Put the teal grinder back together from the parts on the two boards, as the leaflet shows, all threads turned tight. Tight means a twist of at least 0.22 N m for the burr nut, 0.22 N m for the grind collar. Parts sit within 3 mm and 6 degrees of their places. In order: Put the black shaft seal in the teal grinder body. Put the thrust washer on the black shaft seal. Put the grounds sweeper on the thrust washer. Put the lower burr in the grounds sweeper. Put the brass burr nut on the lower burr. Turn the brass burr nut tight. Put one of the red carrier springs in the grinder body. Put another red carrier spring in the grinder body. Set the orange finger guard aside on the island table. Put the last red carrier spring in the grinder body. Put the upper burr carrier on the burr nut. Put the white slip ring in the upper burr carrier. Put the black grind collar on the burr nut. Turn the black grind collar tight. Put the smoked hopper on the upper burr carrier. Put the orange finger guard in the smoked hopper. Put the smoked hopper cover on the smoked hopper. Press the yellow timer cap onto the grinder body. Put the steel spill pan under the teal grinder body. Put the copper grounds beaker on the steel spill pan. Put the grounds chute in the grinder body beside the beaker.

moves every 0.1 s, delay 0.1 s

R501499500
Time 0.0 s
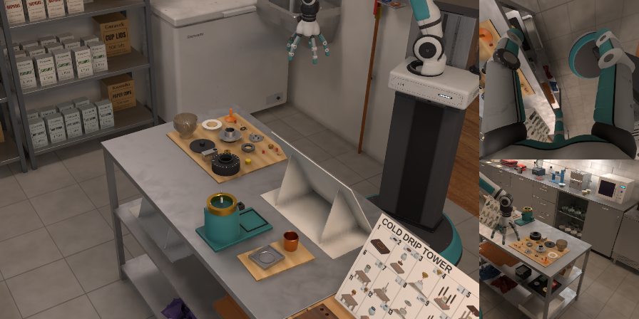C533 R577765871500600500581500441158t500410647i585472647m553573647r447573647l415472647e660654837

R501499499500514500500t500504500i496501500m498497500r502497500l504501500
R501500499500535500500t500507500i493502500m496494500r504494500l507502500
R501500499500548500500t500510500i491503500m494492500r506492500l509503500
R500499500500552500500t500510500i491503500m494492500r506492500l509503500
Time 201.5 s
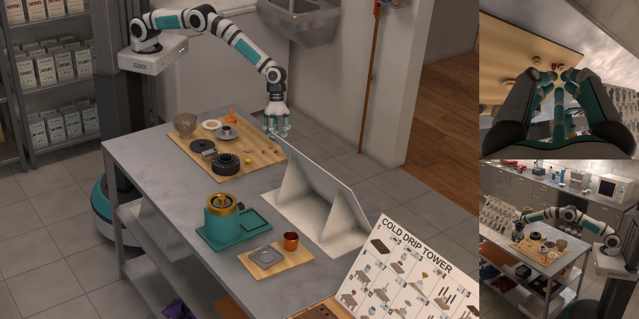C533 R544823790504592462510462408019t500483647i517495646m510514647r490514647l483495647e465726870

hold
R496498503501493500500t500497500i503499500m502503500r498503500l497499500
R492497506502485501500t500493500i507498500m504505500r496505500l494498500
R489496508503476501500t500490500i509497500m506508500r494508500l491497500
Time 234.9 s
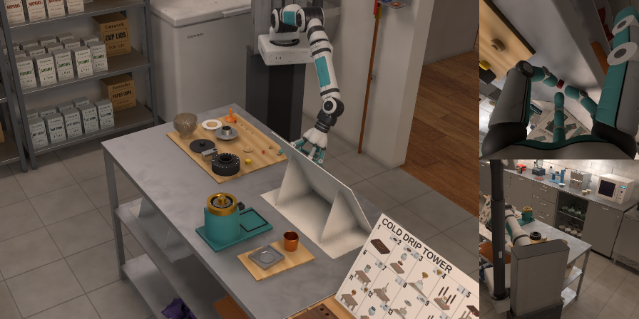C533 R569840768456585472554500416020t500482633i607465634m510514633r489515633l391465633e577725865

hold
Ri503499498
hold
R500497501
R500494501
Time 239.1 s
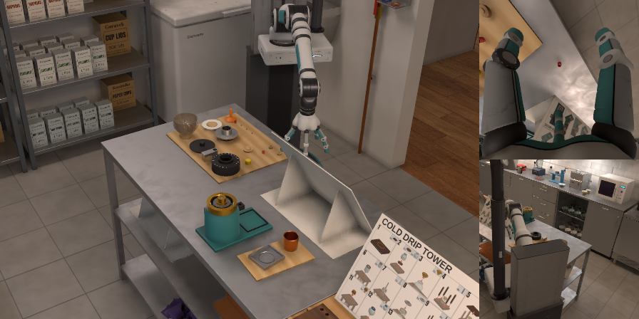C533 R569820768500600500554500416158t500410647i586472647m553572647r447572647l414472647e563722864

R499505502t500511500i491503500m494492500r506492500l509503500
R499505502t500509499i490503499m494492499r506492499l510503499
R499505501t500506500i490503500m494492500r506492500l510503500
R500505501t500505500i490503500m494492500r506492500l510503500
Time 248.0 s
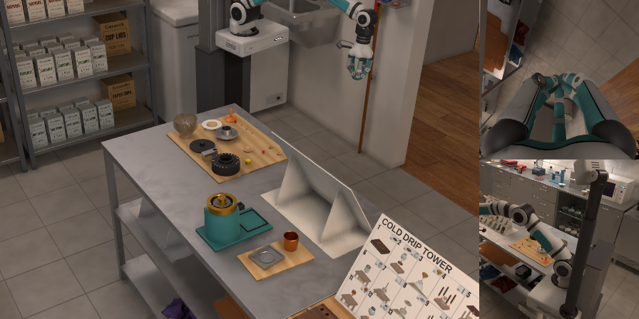C533 R631784859493599490597509523005t500491647i511497647m507510647r494509647l491497647e560701930

B462464569
B465467563
B469471556
B473475549
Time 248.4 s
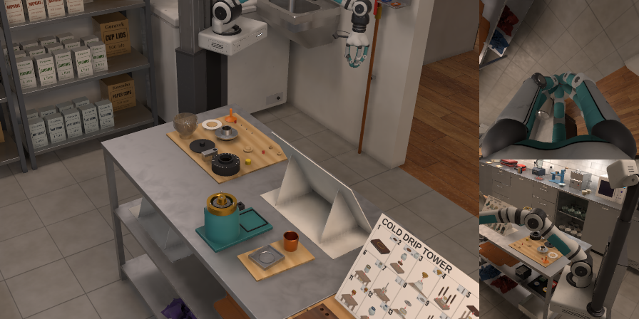C533 R632784890495599489590509543005t500491647i511497647m507510647r494509647l491497647e548701945

B478480540
B483485531
B488489522
Rt501508495i486506491m490488491l511503493 B493494512
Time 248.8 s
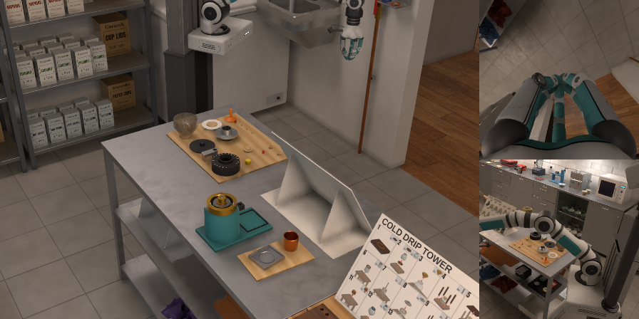C533 R630784909497599488584509554005t500491647i511497647m507510647r494509647l491497647e539701953

hold
hold
hold
hold
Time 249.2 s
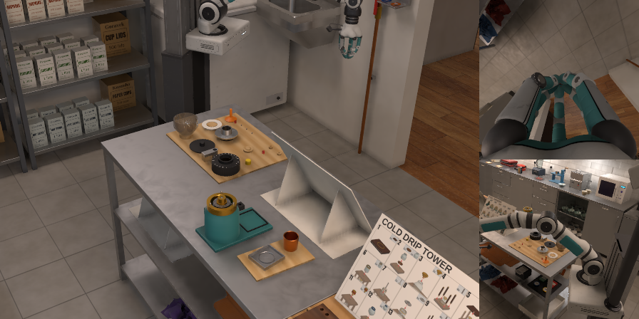C533 R629785912497599488583509556005t500491646i511497647m507510647r494509647l490497647e537701954

hold
B499499500
B498497500
B496493500
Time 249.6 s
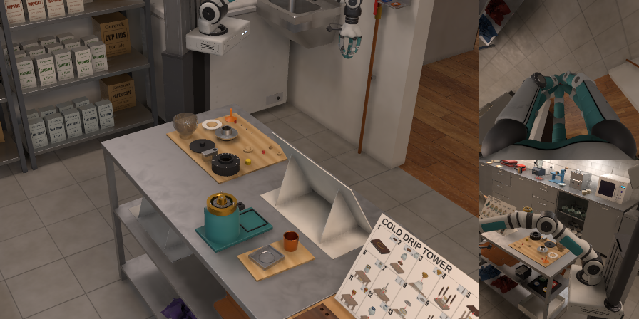C533 R629784912497599488583509556005t500491646i511497647m507510647r494509647l490497647e537700954

R498499499 B494489500
B491486500
B489482500
B487478500
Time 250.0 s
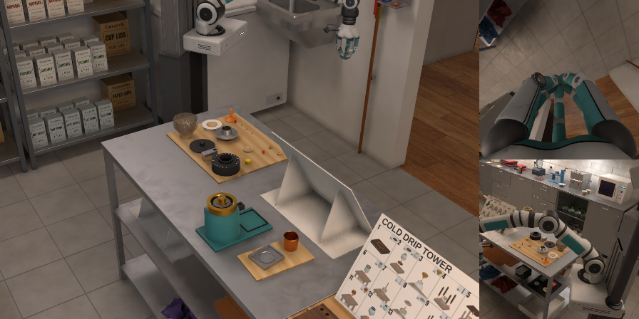C533 R625785909497599488583509556005t500491646i511497647m507510647r494509647l490497647e533700951

B485475500
B483472500
B481469500
B479466500
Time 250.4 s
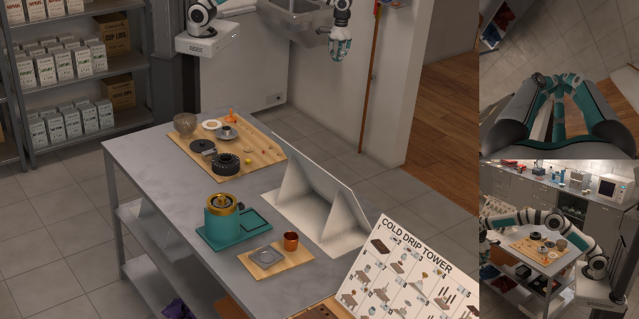C533 R614784902497599488583509556005t500491646i511497647m507510647r494509647l490497647e522700944

B477463500
Rt501508496r511488491l510503494 B475460501
B474457501
B472454500
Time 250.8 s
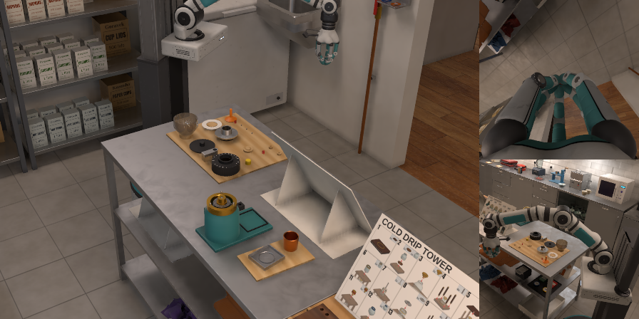C533 R599784892497599488583509556005t500491646i511497647m507510647r494509647l490497647e506700934

B471452500
B469450500
B468448500
B467446500
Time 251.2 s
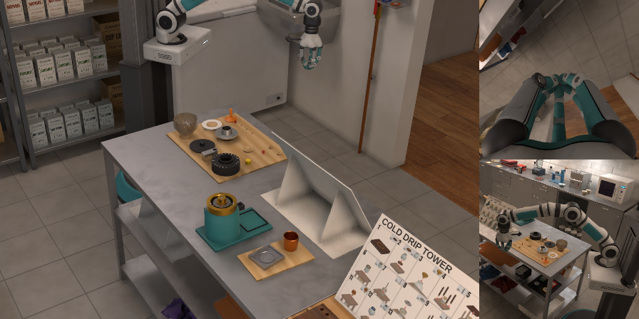C533 R578784879497599488583509556005t500490647i511497647m507510647r494509648l490497647e486700921

B466444500
B465442500
B464441500
B463440501
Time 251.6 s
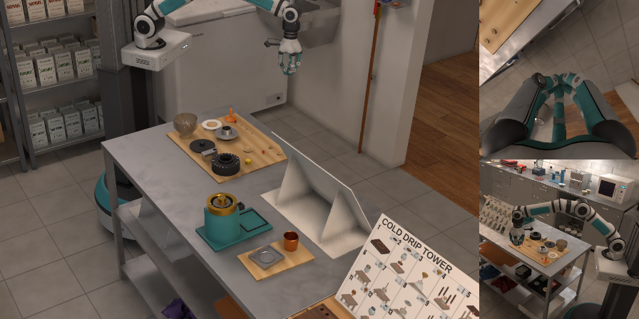C533 R554784863497599488583509556005t500490647i511497647m507510647r494509648l490497647e462700905

B463440501
B462439500
B462438500
B462438500
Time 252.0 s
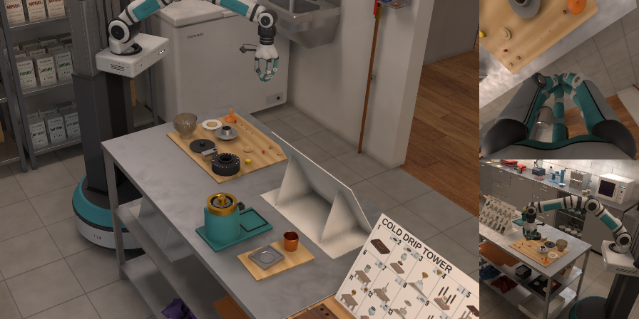C533 R528784847497599488582509556005t500490647i511497647m507510647r494509648l490497647e436700888

B462438500
B462438500
B462438500
B463439500
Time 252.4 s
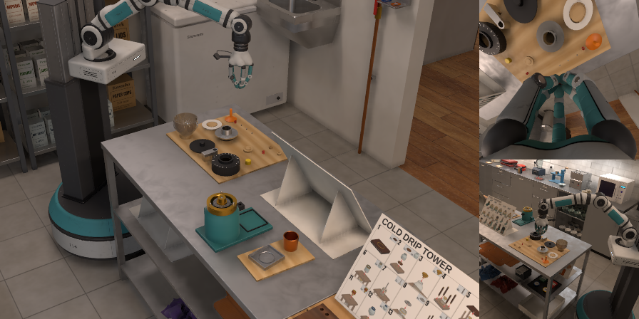C533 R501784829497599488582509556005t500490647i511497647m507510647r494509648l490497647e409700871

B464440500
B464441501
B464442501
B465444500
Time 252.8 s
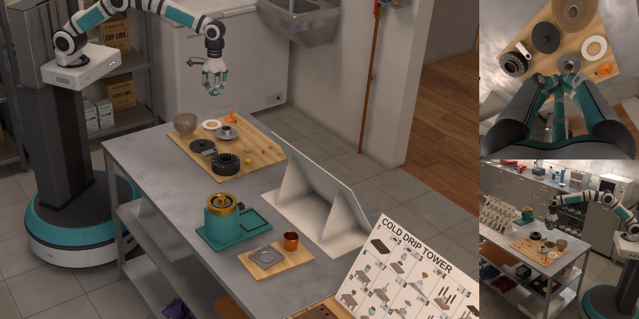C533 R475785813497599488582509556005t500490647i511497647m507510647r494509648l490497647e383701854

B467446500
B468447500
B469449500
B470451500
